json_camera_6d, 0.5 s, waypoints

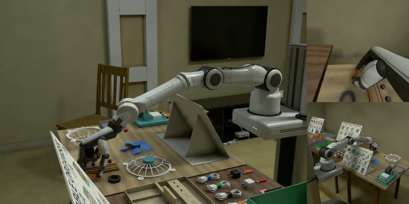R -245 283 1281, -3 99 -15, -100 -2 6, 17, tips 22 38 177, 22 90 178, 9 62 92, -14 58 82, -31 58 74. Base. Camera 631, -1 -97 -26
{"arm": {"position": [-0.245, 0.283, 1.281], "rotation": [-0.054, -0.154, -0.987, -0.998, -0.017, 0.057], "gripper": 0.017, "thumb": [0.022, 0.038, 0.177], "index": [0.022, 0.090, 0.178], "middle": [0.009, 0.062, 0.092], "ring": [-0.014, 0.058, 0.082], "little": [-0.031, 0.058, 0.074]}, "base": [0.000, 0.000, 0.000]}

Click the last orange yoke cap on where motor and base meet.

{"arm": {"position": [-0.248, 0.201, 1.334], "rotation": [-0.333, -0.169, -0.927, -0.930, -0.100, 0.353], "gripper": 0.001, "thumb": [0.023, 0.049, 0.175], "index": [0.023, 0.080, 0.176], "middle": [0.009, 0.063, 0.090], "ring": [-0.015, 0.061, 0.080], "little": [-0.030, 0.059, 0.073]}, "base": [0.000, 0.000, 0.000]}
